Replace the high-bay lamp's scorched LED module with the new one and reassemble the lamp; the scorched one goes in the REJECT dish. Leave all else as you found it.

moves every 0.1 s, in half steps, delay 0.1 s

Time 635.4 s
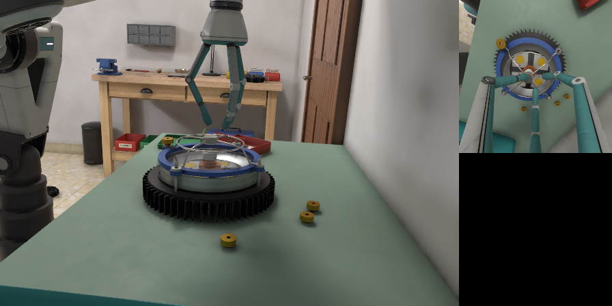C516 R503538426499600501600501493033t500477699i520511700m480512699e438487367

R639502446499444496500
R639504446499444496500
R631520450497440496500
R622546453497436496500
R593578465497434496500
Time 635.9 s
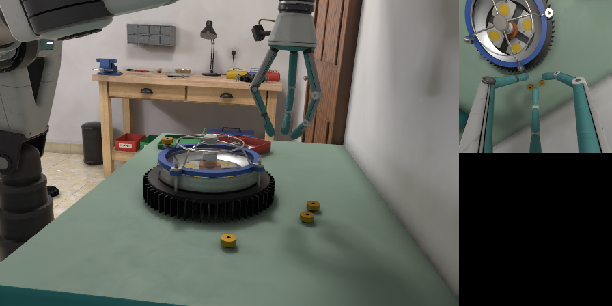C516 R532540414499600501594501533033t500477699i520511700m480512699e450489381

R559602477499440496500e530546529
R528602489499450496500
R509584496499464496500
R502554500500476498500
hold
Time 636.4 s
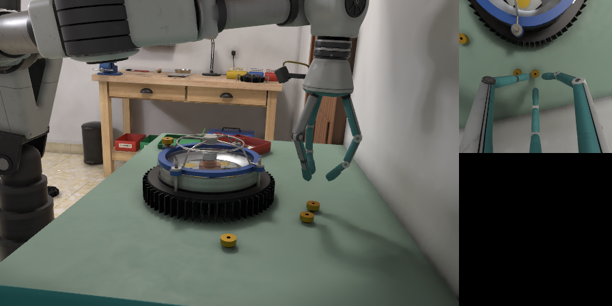C516 R542559410499600500576500565034t500477699i520511700m480512699e454497384

R496508503
hold
hold
hold
R496512503
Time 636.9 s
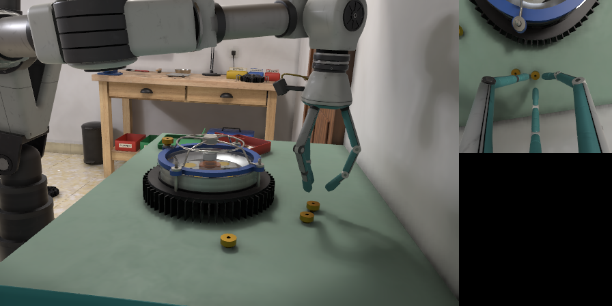C516 R542561410499600500574500568034t500477699i520511700m480512699e454498384

R496526503498500498500
R496540503
R498544502
R498538502
R496528503
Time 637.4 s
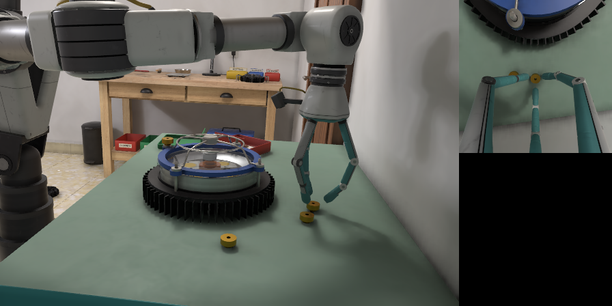C516 R542569410500600499574500568034t500477699i520511700m480512699e453502383

R496516503
hold
hold
Rt500502500i497499500m502499500
Rt500507500i495497500m507496500
Rt500509500m508495500
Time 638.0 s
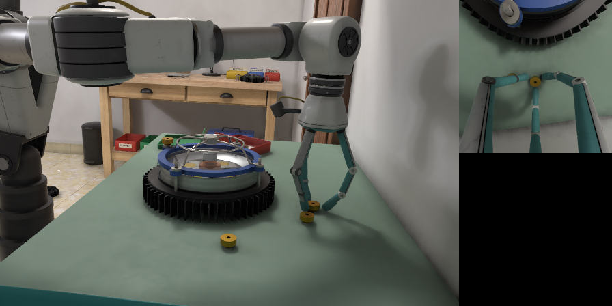C516 R542571410500600499574500568028t500480699i517510700m483510699e453503382

Rt500504500i495497500m504498500
Ri498499499
Rt500506498i490495497m508494497
Rt500512495i484491493m516490493
Rt500511496i486492495m514491494
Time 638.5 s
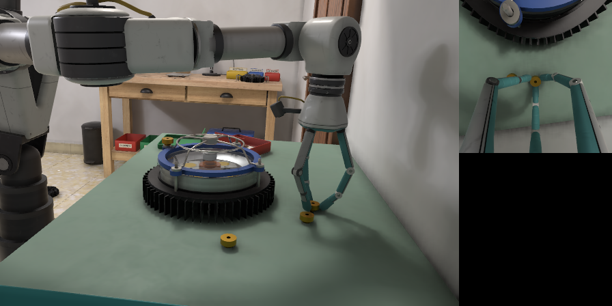C516 R542571410500600499574500568020t500484699i514509699m486508699e453503382

Ri488492495
hold
hold
R498478502500490500500i488491495
R496458503500474500500
R494432503500434500500e501468506
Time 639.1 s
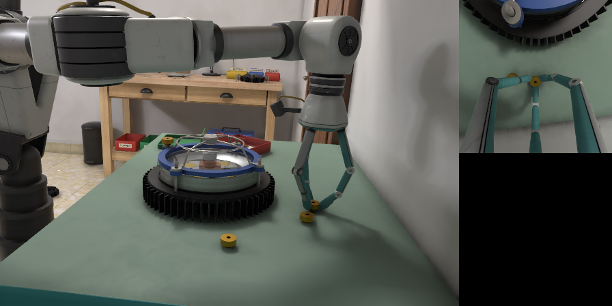C516 R542569410500600500570500571019t500484698i513508699m487508699e453502383

R489418504500398500500e498462502
R480414504500370500500e495460497
R472418503500360500500t500512496i486490494m515490494e490468490
R460424505498356500500t500513496i484489493m517489493e480472479
R448432505498354500500t500515495i482488492m519488492e477478472
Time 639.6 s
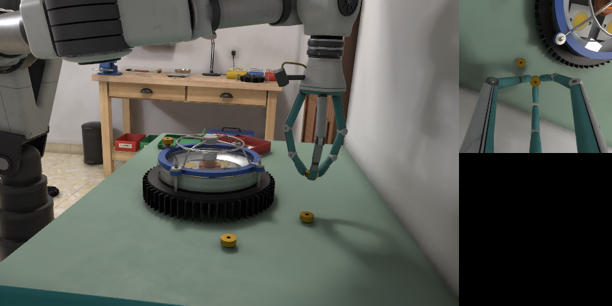C516 R537551410500600500482500598018t500484698i513508699m487508699e451494380

R436438508498354500500e467482461
R426446507498354502500e462488456
R418452509500354502500e459492453
R416458509500354502500e459496455
R425478510500354502500e462506458
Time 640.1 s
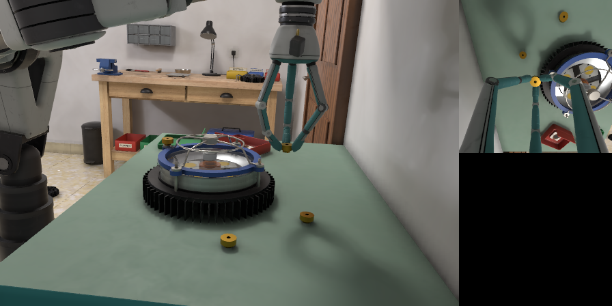C516 R524542411500600500410501543018t500484698i513508699m487508699e443491371

R440500507498358500500e472518467
R460524505500378500500e481526475
R478536504500404502500i483487493m518487492e487524484
R491528504500442502500e495516493
Rt500512496i486489494m515488493e497510496
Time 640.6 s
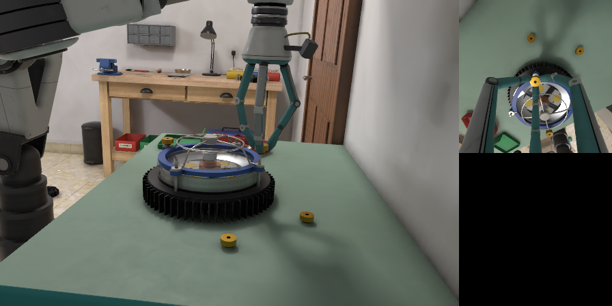C516 R516546412500600500407500463018t500484698i513508699m487508699e439494366

R496504503500490500500t500510497i489491495m512490495
hold
Rm512491495
Ri489492496
R498498502
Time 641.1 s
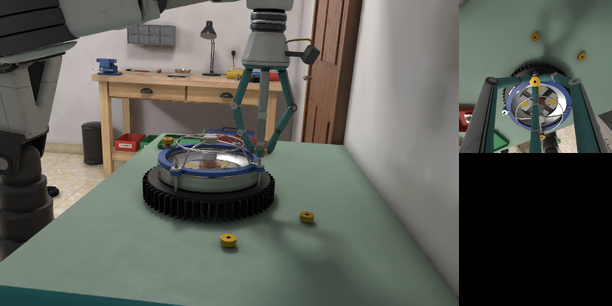C516 R515547412500600500409500459019t500483699i514507699m487507699e438495366

R496502501
R496506499
R496508501
R498510500
R498510502
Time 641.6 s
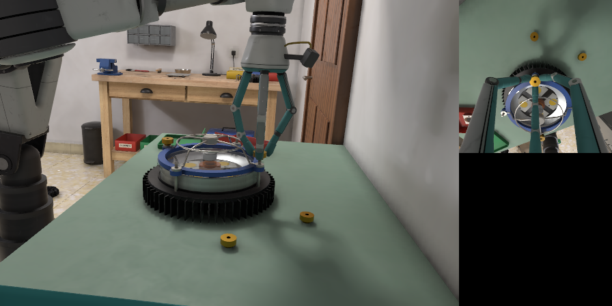C516 R515548412500600500409500459019t500483699i514507699m487507699e438496365

R498508502
hold
R498500502
hold
hold
R498500502500548500500t500512496i488490495m513489494
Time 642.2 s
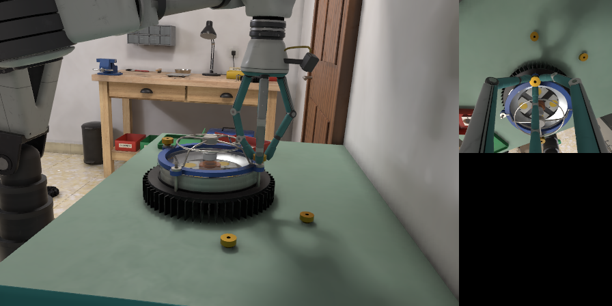C516 R515549412500600500408500460019t500484699i514507699m487507699e438496365

R498500502500596500500t500513496i486489494m515488494
R499500504500636500500t500515495i484488493m516487492e498498498
R499500504500648500500t500516495i483488493m517486492
R498500502500652500500
R498500502500652500500t500515495e500496500
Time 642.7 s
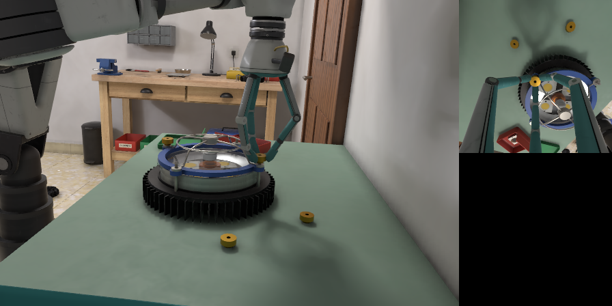C516 R515550412500600500414500551018t500484699i514507699m487507698e438496365

R500500502500652500500
R500500502500652500500
R500500502500652500500e498492500
R498500502500652500500
R498500500500652500500
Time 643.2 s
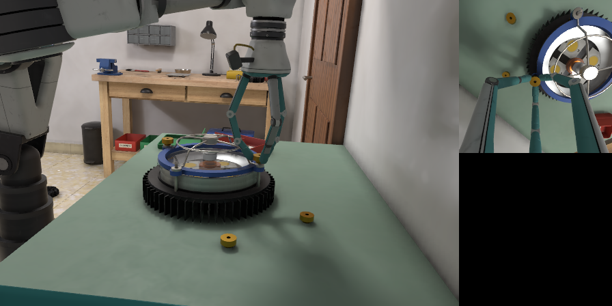C516 R516550412500600500494500600018t500483698i514507699m487507698e438494365

R498500500502652500500
R498500500502652500500e498494498
R498500500502652500500m516485493
R498500500500652500500
R498500500500652500500e500496500
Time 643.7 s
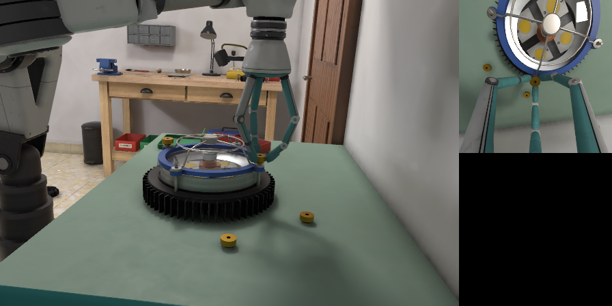C516 R516550412500600500591500542018t500483698i514507699m487507699e438493365

R498500500500652500500
R496500501502652500500e498492498
R496500501502652500500
R496500501502652500500
R496500501500652500500e498496498
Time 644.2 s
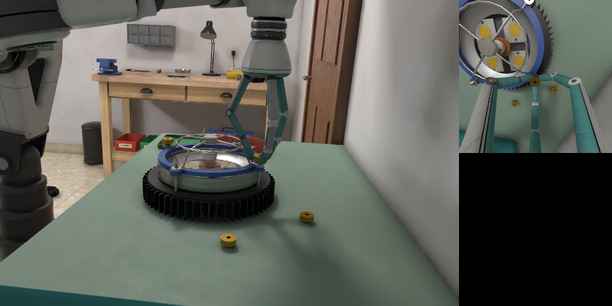C516 R516550412500600500585500448018t500483698i514507699m487507699e437491365

R496500503500652500500
R496500503500652500500e496490499
R496500503500650500500
R496500503502650500500
R497500505502644500500e498496498
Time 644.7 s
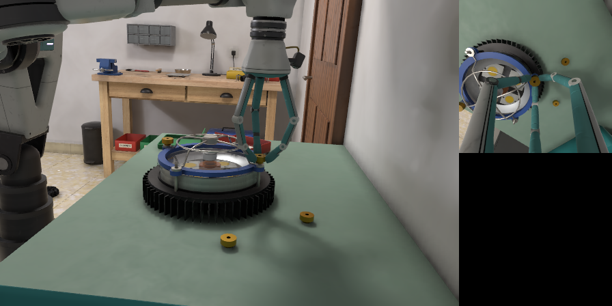C516 R515550411500600500494500400018t500483699i514507699m487506699e437489365

R496500503500604500500
hold
R499500504500520500500
hold
hold
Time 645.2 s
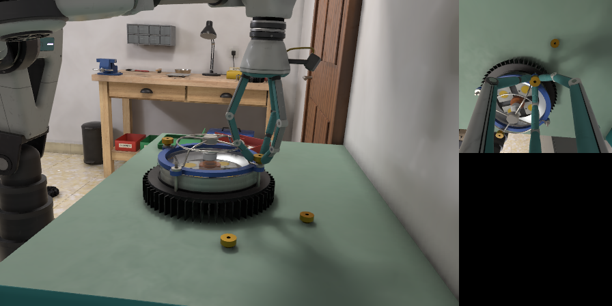C516 R515550412500600500450500414018t500483698i514507699m487506699e436488365

hold
R498498502
Ri485489493m516485492
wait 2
Rt500510497i491493497m510491496
Rt500502500i498499500m502499500
Rt500499500i501500500m499500500
Rt500499500i501501500m499501500
Rt500498500i501501500m499500500
hold
R498494502500492500500m499500500
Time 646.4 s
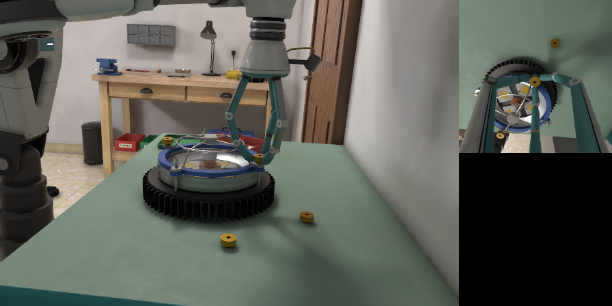C516 R515550412500600500450500413023t500481699i515508699m485508699e436489365

R499486504498474498500t500501500
R499480504498446498500
R499476504498406498500i502501500m499501500
R499480504500374500500e505504503
R498486502500354500500t500499500m499501500e502502502
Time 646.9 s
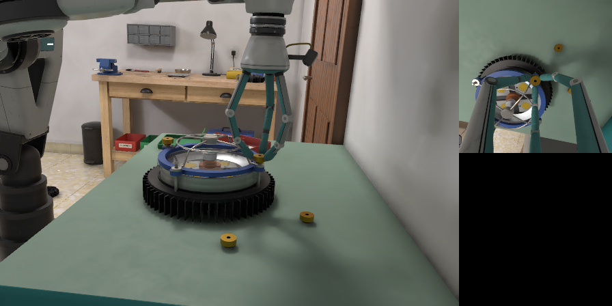C516 R515547412501600500493500400025t500481699i517509699m483509699e437489365

R498492502500348500500m499501500
R498496502498346500500t500498500i501501500m499501500
R498498502498346500500m499501500
R498498502498344500500e504512501
R498496502498344500500
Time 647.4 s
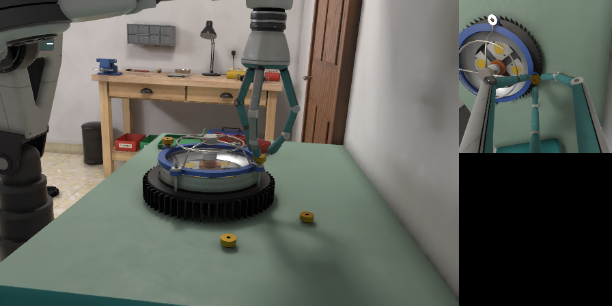C516 R516546412500600500579500439029t500479699i518510699m482510699e437490366

R496496501498344500500
R496498503500346500500e502508500
R498498502500346500500
R498498502500346500500
R498496502498344500500
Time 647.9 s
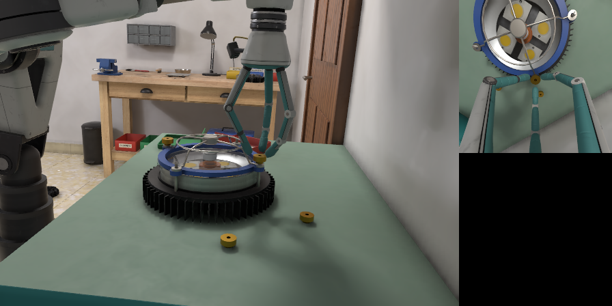C516 R515546412500600500584500554029t500479699i518510699m482510699e438492365

R498498502498344500500e502508502
R498498502498344500500
R498496502498346500500
R496496503500346500500
R498498502500346500500e502508500
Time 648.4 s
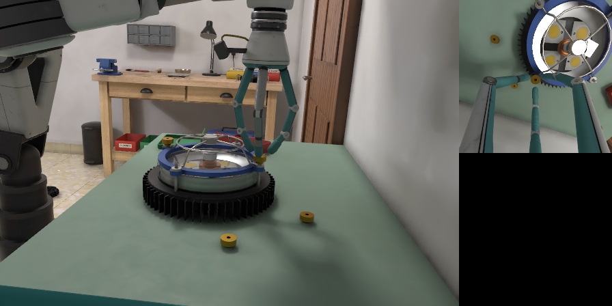C516 R516546412500600500489500599029t500479699i518510699m482510699e438494366

R498498502500344500500
R498498502498344498500
R496502503498344498500e500510498
R496510503498346498500
R498514500500346500500
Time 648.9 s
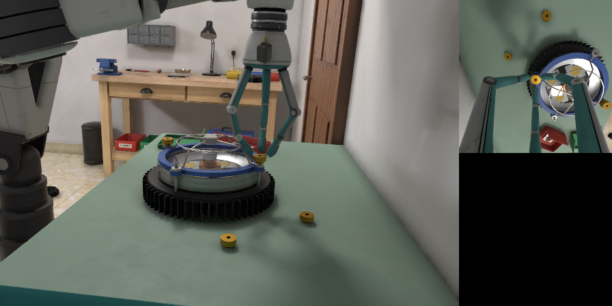C516 R515547412500600500406501533029t500479699i518510699m482510699e438495366

R498514502500364500500t500503500i496498500m504498500
R498510502500408500500e500508498
Rt500504500i496498500m504498500
Rt500504500i499500500m500501500
hold
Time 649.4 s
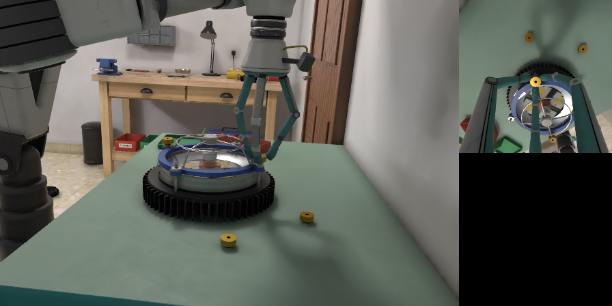C516 R516549412500600500404500473022t500483699i515509700m484508700e438497365

Rt500501500i496497499m505498499
Rt500507498i488492496m513493496
Rt500513495i481488492m519489493
R498498502500518500500
R498498502500562500500t500513495
R498496502500604500500m517489493
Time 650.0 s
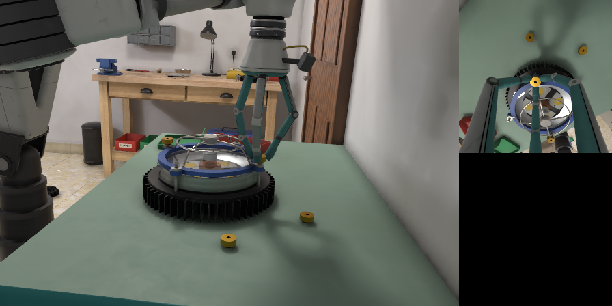C516 R516549412500600500402500482018t500485698i513508699m487509699e438497365

R498496502500634500500i482488493e500496500
R498496502500644500500i482488492m518488492
R498496502500648500500t500514495i481488492
R498496502500648500500e498492500
R498496502500648500500m518487492
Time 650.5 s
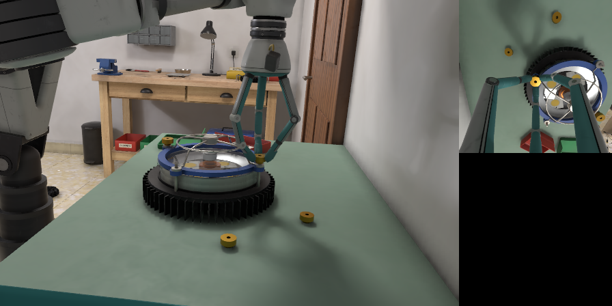C516 R516549412500600500425500566018t500485698i513508699m487509699e438496365

R498496502500648500500
R498496502500648500500
R498496500500648500500e498496498
R496496501500648500500
R496496501500648498500
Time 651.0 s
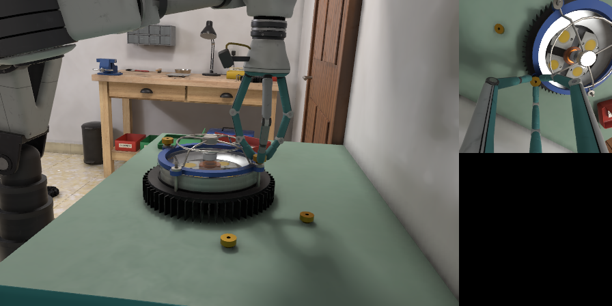C516 R516549412500600500521500598018t500485698i513508699m487508699e438495365

R496498503500648500500e498496498
R496496503500648500500
R498496502502648500500
R498496502500648500500i481487491m518486492e496492499
R496496503500648500500
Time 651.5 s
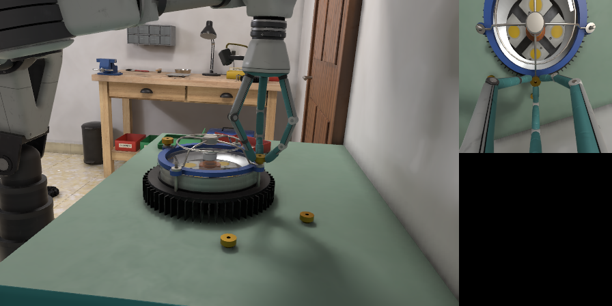C516 R516549412500600500595500530018t500485698i513508699m487508699e438494365

R496496503500648500500
R496498503500646500500
R496496503500646498500e498494498
R496496503500648498500
R496496503500648500500
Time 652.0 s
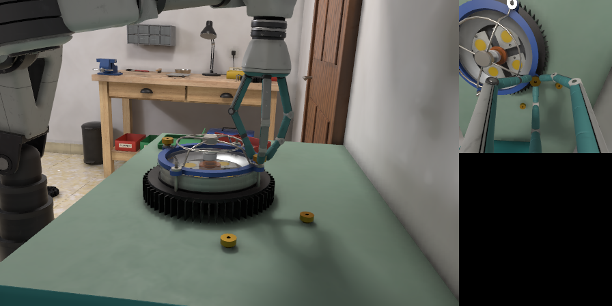C516 R516549412500600499573500432018t500485698i513508699m487508699e437492365

R498496502502648500500e496490499
R498496502502648500500
R498496502500648498500
R498498502500630500500
R499496504500586500500
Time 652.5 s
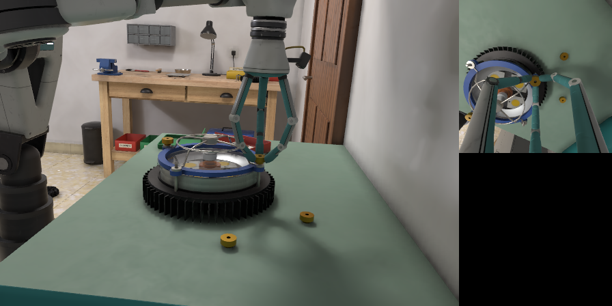C516 R515549412500600500476500403018t500484698i513507699m487508699e437490365

R499496504500544500500
hold
hold
Ri482487492m517486492
Rt500513496i485489493m515488493
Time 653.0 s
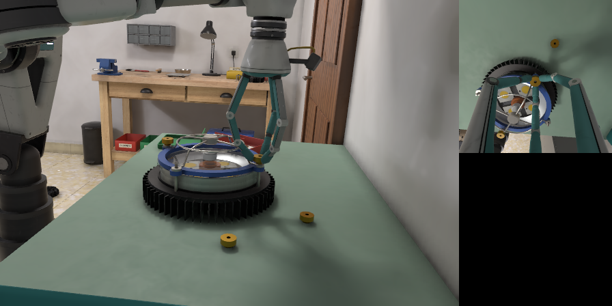C516 R515549412500600500450500414020t500484699i514508699m486508699e437490365

Rt500505499i493495498m506495498
Rt500499500i500501500m500501500
Rt500499500i501500500m499501500
Rt500498500i501500500m499500500
Rt500498500i501500500m499500500
R496498501500498500500t500499500
R496492501500484500500i501500499
R496488501500464500500t500501500
R498482502500426500500e500498500
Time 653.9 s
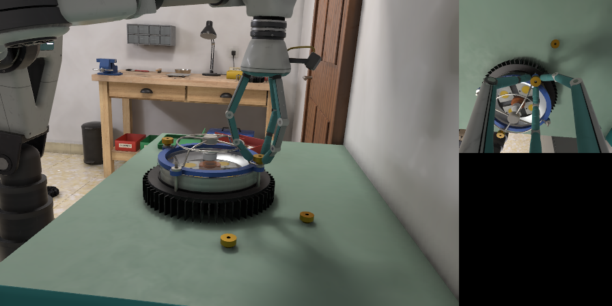C516 R515549412500600500457500410024t500482699i516510699m484510700e437490365

R498482502500388500500t500499500i501500500m498500499e500500500
R498484502500362500500i501501501m498501500e502500502
R498488502500350498500t500498501i501501501e502508500
R498494502498346498500i501501501e502512500
R498496502498344498500
